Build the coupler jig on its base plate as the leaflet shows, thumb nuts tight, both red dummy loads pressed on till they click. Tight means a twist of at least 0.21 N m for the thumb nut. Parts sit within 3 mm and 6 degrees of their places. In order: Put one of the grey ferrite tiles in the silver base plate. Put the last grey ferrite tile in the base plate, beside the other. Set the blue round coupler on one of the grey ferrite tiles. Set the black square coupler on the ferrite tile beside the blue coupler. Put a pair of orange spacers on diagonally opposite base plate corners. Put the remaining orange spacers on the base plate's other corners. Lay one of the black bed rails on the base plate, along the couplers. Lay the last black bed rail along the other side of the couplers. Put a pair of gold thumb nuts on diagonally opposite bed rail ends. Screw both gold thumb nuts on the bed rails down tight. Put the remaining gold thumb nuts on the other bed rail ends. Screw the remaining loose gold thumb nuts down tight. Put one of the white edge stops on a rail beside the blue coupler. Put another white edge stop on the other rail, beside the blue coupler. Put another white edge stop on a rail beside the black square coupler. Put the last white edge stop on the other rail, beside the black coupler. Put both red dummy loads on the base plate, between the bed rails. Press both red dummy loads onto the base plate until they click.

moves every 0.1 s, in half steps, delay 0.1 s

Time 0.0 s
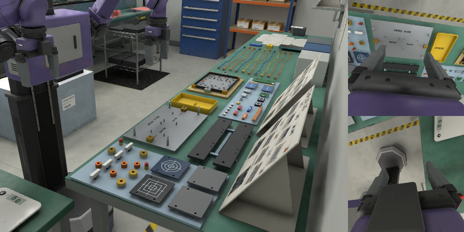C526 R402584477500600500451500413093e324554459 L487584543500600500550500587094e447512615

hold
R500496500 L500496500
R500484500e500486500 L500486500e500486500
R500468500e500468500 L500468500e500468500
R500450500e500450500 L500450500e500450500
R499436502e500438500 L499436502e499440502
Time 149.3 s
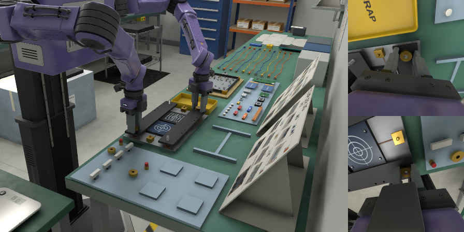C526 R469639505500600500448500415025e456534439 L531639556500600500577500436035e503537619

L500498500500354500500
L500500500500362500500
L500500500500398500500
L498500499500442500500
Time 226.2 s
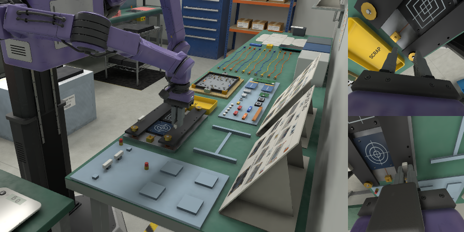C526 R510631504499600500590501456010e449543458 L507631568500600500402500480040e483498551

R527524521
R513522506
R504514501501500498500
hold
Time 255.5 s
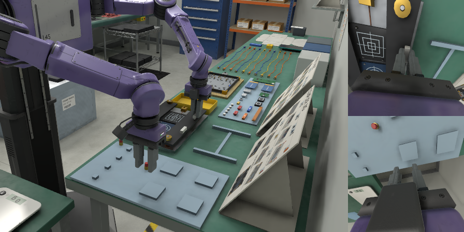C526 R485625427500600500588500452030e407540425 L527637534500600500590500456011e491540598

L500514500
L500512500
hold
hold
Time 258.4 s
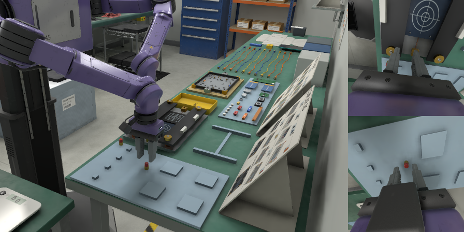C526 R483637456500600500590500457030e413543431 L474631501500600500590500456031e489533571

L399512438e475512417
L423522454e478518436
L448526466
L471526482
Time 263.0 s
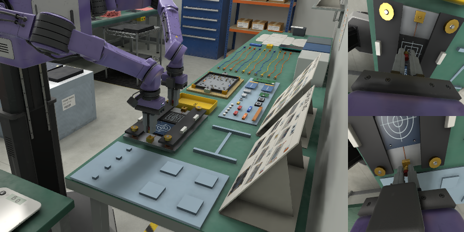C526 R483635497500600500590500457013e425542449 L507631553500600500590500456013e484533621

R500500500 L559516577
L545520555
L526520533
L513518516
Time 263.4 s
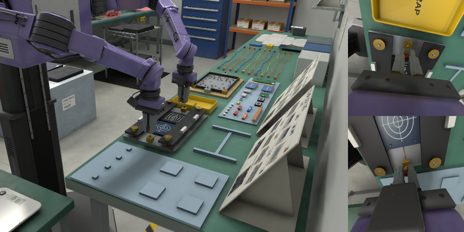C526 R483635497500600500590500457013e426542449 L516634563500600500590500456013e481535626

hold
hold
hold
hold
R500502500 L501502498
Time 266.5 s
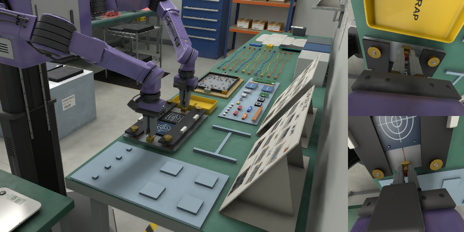C526 R484638497500600500590500457013e426543450 L517639564500600500590500456013e483536624

R503504499 L503504499
R504504501
R503504502 L502504501
R502502504
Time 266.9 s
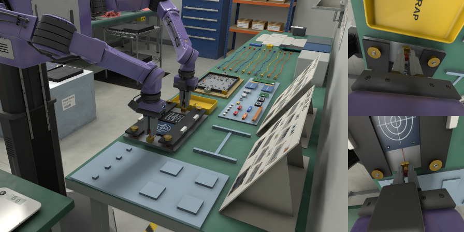C526 R484638497500600500590500457013e426544451 L517639564500600500590500456013e483536624

R501502506
R498502506
R497502505 L499502502
R496502502
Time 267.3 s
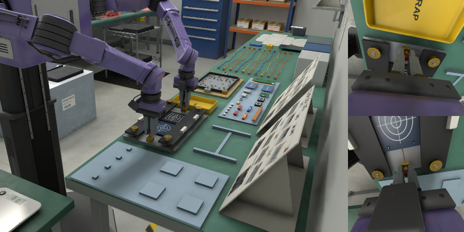C526 R484638497500600500590500457013e426543451 L517639564500600500590500456013e483536624

R496502499
L498500499
R495502497
R498500496 L499498497
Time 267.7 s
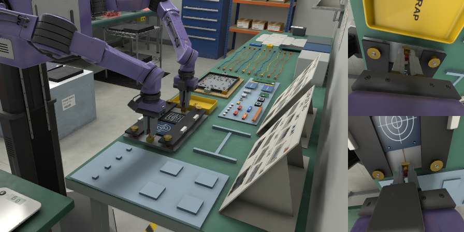C526 R484638497500600500590500457013e426543450 L516639564500600500590500456013e483536624

R499500494
R502500494
R503500495 L501500498
R506500499
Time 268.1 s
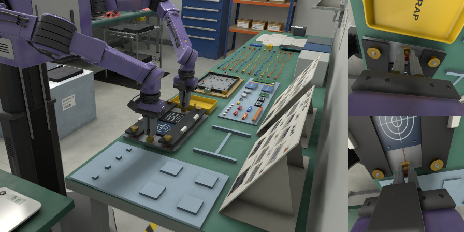C526 R483638497500600500590500457013e426543450 L516639564500600500590500456013e483536624

L503500499
R503502502 L502502501
R501504503
L500502500
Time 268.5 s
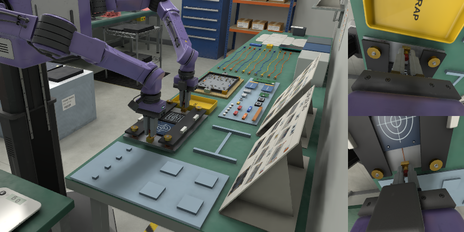C526 R484638497500600500590500457013e426543451 L517639564500600500590500456013e483536624

hold
hold
hold
hold
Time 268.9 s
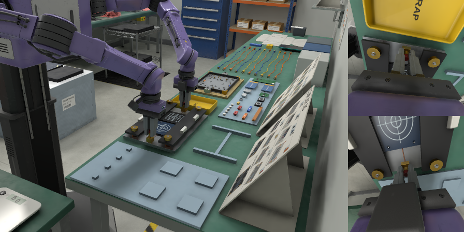C526 R484638497500600500590500457013e426543451 L516639564500600500590500456013e483536624

R500506500
R500508500
R500510500
R500514500
R500500500
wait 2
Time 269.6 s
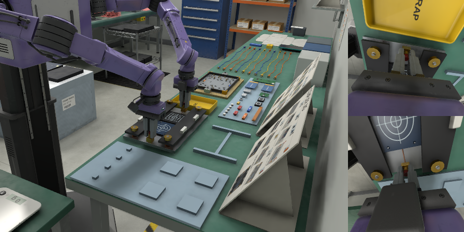C526 R484639497500600500590500457013e426544451 L517640564500600500590500456013e483536624

hold
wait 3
L500502500
R499500502 L500504500
R499504502
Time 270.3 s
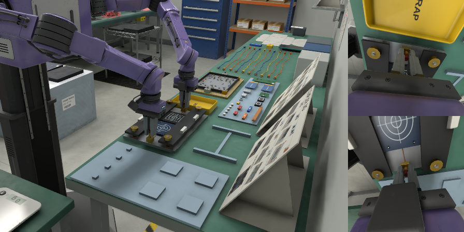C526 R484638497500600500590500457013e426543451 L517639564500600500590500456013e483536624

R499508502
R500510500
R500500500
hold
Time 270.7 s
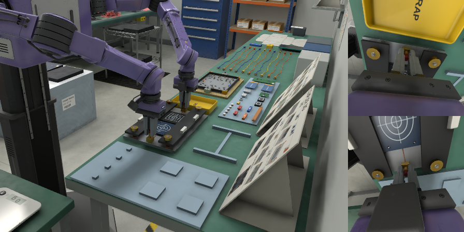C526 R484639497500600500590500457013e426543451 L516640564500600500590500456013e483536624

hold
hold
hold
hold
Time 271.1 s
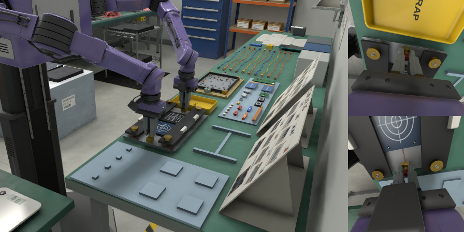C526 R484638497500600500590500457013e426543451 L517640564500600500590500456013e483536624

hold
R501502498
R504504498
R503504499
R504504501
R503504502
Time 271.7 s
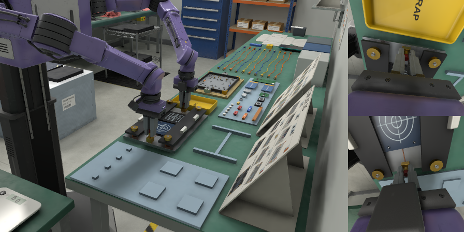C526 R484638497500600500590500457013e426543451 L516640564500600500590500456013e483536624

R502504504
R499504504
hold
R496504502
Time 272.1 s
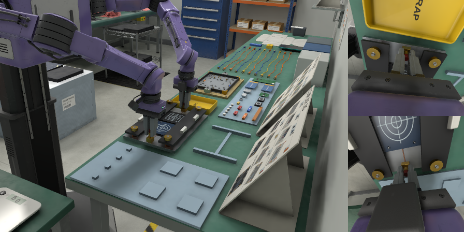C526 R484638497500600500590500457013e426543452 L516640564500600500590500456013e483536624

hold
R496504499
hold
R497504498
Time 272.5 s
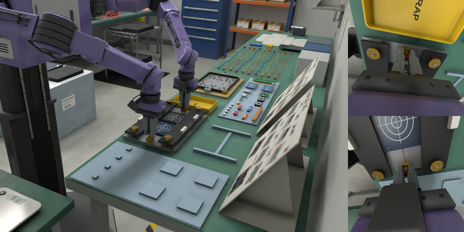C526 R484638497501600500590499457013e426543451 L517640564500600500590500456013e483536624

R498504496
R501502496
R502500497
R504500498
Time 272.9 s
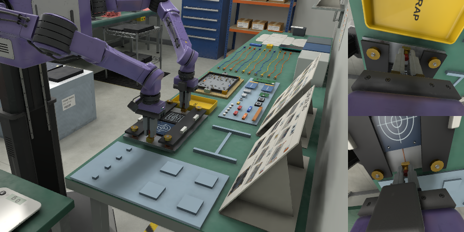C526 R484639497500600501590500457013e426543451 L517640564500600500590500456013e483536624

hold
R503502499
R500502500
hold
hold
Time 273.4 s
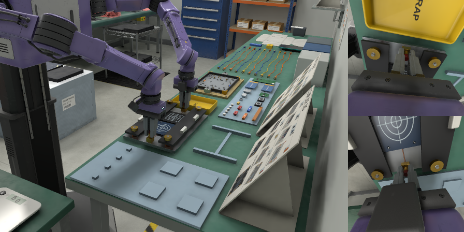C526 R484639497500600500590500457013e426543451 L517640564500600500590500456013e483536624

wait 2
R500504500
R500506500
hold
R500506500
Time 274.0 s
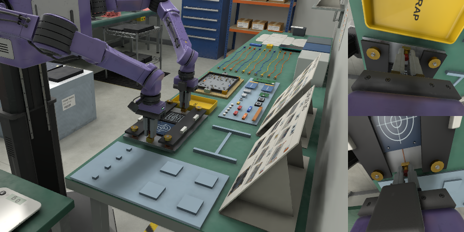C526 R484640497500600500590500457013e426543451 L517640564500600500590500456013e483536624

hold
hold
R500506500 L500504500
R500510500 L500510500
R500516500 L500514500
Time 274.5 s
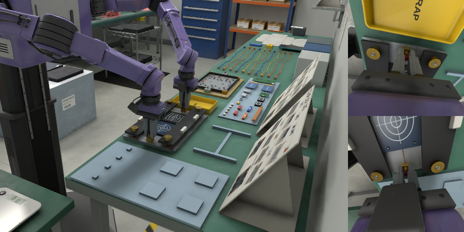C526 R484640497500600500590500457013e426544452 L516640564500600500590500456013e483536624

R500518500 L500516500
R500520500 L500518500
R500522500 L500520500
hold
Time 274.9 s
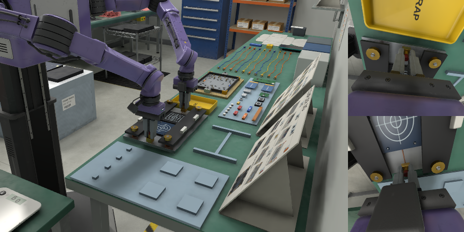C526 R484641497501600500590499456013e427544452 L516641564501600500590499456013e483536623

L502514501
R500508500 L502508501
R500502500 L502502501
R500498500 L502496501
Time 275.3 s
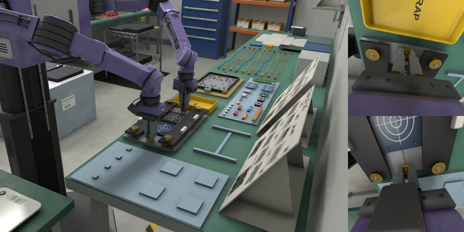C526 R484641497501600500590499457013e427544452 L516641564500600500590499456013e483537623

R500494500 L502492501
R500494500
hold
hold
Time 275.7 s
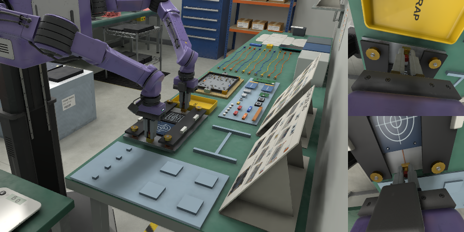C526 R484640497500600500590500457013e427543452 L516640564500600500590500456013e483536623

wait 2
R500502500 L500502500
R500506500500500500510 L500504500500500500510
hold
L500504500
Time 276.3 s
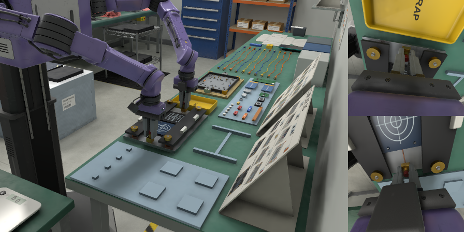C526 R484640497500600500590500457023e427543452 L516640564500600500590500456017e483536623

hold
R500498500 L500500500
R499490502e499500497 L500492500
R500482500e497492493 L500482500
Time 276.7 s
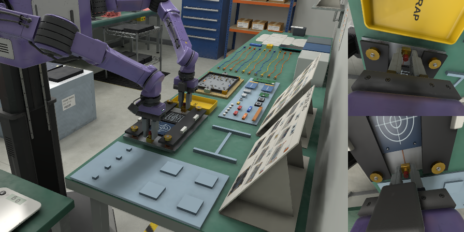C526 R484641497500600500590500457023e427544452 L517640564500600500590500456023e483536623

R500472500e497488491 L500470500
R498466499 L498464499
R500466500 L500466500
R498472499 L500474500
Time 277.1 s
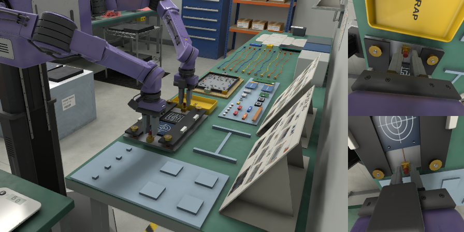C526 R484636497500600500590500457023e426541450 L517636564500600500590500456023e482534625

L500484500
R500492500
hold
R499500502500500500477 L500498500500500500477
